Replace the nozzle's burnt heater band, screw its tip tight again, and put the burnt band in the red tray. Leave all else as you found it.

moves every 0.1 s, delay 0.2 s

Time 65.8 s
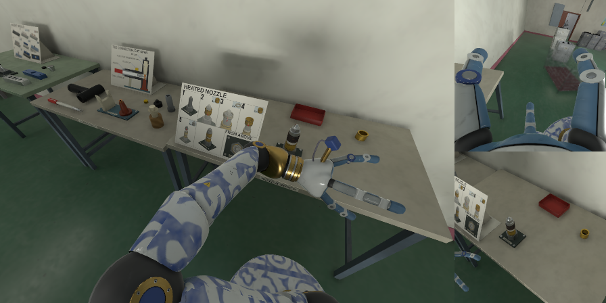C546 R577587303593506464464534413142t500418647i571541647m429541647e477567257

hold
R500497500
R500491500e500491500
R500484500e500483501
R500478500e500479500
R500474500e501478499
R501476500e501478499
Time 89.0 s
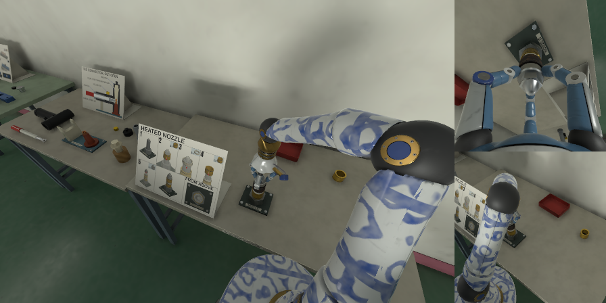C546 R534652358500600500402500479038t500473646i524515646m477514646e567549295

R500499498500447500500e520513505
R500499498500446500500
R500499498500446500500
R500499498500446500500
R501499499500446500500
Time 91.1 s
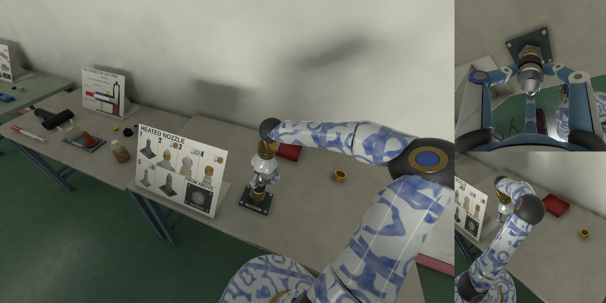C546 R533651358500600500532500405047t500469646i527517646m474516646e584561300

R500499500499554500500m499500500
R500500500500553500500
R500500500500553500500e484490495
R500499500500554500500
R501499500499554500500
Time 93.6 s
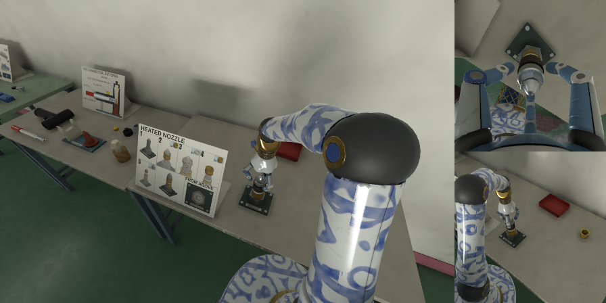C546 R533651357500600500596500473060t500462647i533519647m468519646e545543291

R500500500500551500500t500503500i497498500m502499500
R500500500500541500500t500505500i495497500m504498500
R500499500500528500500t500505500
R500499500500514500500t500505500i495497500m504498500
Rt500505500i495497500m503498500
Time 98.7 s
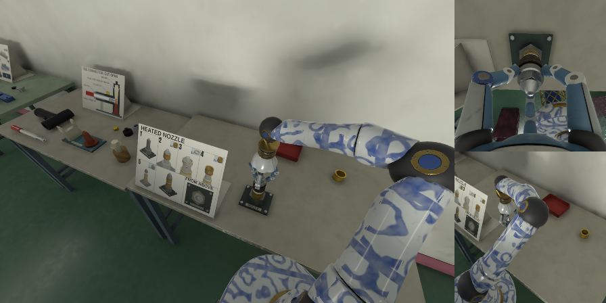C546 R534651358500600500562500422040t500472646i523515646m476514646e587564301

R500500500500509501500t500499500m499500500
R500500499500518500500t500498500i501501500m499500500
R500500499500533500500t500492500i507504500m493504500
R500500500500547500500t500492500i508504500
R500499500499553500500i506502500m495503500
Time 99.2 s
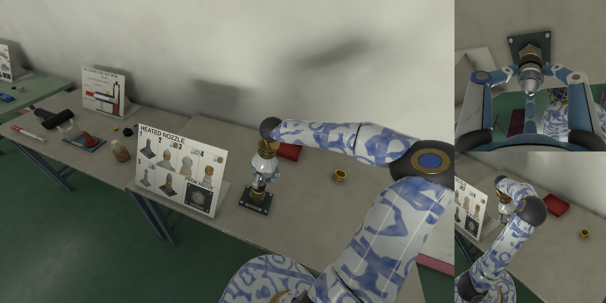C546 R533651358500600500543500410046t500469646i526517647m473515646e586563301

R500499500499554500500t500498500
R500499500500554500500
R500499500500554500500
R500500500500554500500e484489495
R500500500500553500500
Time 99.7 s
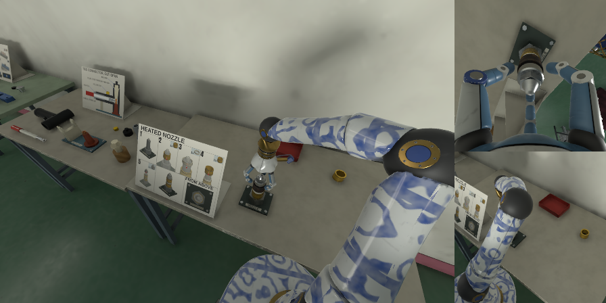C546 R533651358500600500446500416060t500462646i533519647m467519647e576554297

R500500500500553500500
R500499500500554501500
R500499500499554501500
R500499500499554500500
R500500500500553500500
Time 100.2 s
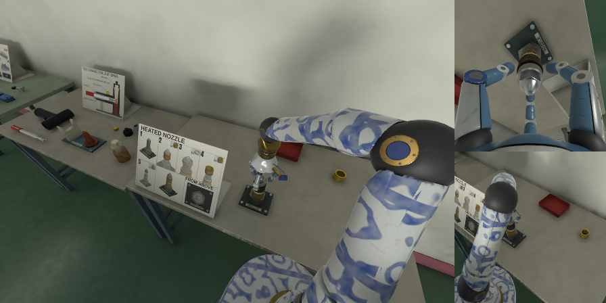C546 R534651358500600500400500494060t500462646i533519647m467519647e566548294

R500500499500553500500
R501499500500553500500
R500500500500554500500
R500500500500554501500e491498499
R500500500500554501500
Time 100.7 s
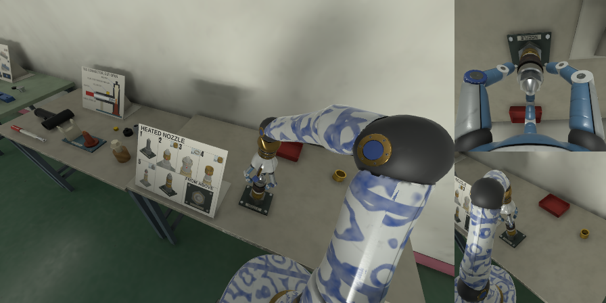C546 R534651357500600500453500588060t500462646i533519647m467519647e557545293

R500500500500553500500
R500499500500553500500
R500499500500554500500
R500500499500554501500
R500500499500553501500
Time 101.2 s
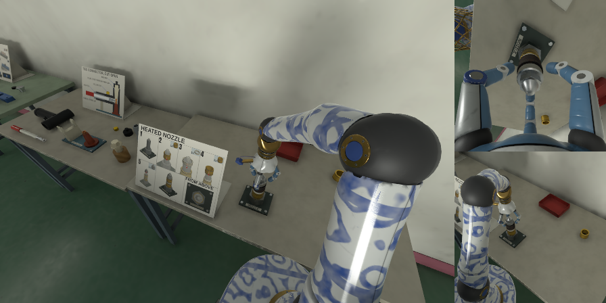C546 R534651358500600500553500585060t500462646i533519647m467519647e551544292

R500499500500553500500
R500499500500554500500
R500500500500552500500t500502500i498498500m502499500e495500500
R501500500500539500500t500504500i496497500m504497500
R501500500500525500500t500504500i496497500
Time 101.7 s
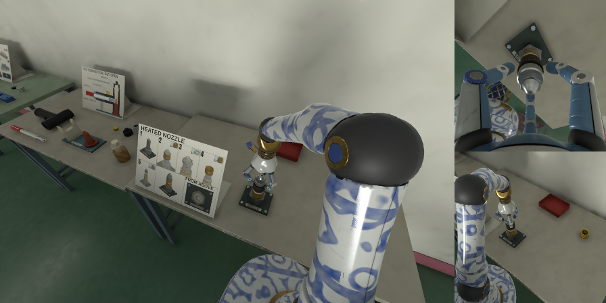C546 R534651357500600500600500497060t500462646i533519647m467519647e545543291

R500500500500512500500t500504500i495498500m504498500
Rt500504500i495498500m504498500
R500500500500500500500t500504500i495498500m504498500
R500500499500500500500t500504500i496497500m504498500
Rt500504500i496497500m504498500
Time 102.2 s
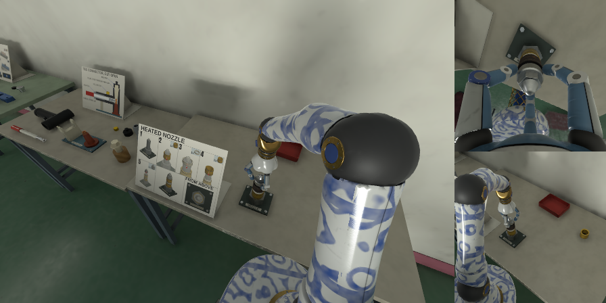C546 R534651357500600500594500465047t500468646i526516647m473516646e544543291

R500499500500498500500t500505499i492495498m507496498
R500499500500491500500t500518493i476487488m522487489
R500500500500481500500t500529485i464479475m535480476
R500499500500466500500t500533482i461477470m539478471
R500499500500453500500m538478472
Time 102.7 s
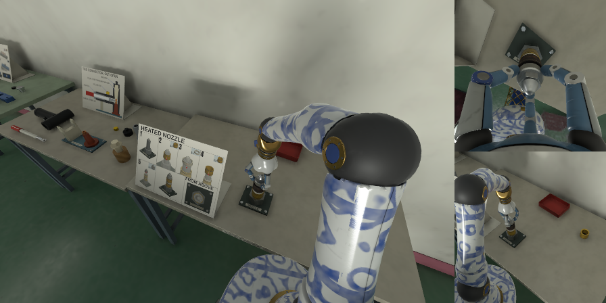C546 R534651357500600500597500474040t500471646i524514647m476514646e545543291

R500498500500447500500t500531483i462477471
R500498500500446500500
R500498499500446500500
R500497499500446500500
R500497500500446500500
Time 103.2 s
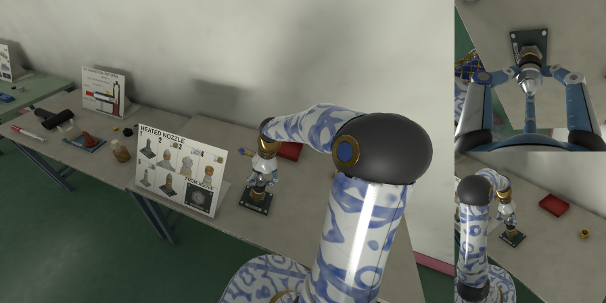C546 R534651357500600500578500562039t500473645i523515646m476514646e548543291

R500497500500446500500
R500497500501446500500e513502501
R500497500501446500500
R500497500500446500500
R500497500500447499500
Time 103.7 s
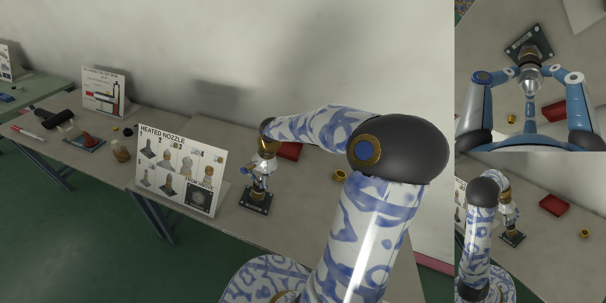C546 R534651357500600500485500599039t500473645i523514646m476514646e554544292

R500496500500446500500
R500496500500446500500
R500496500501446500500e516505501
R500496500501446500500e517505502
R500496500500447500500e516506502
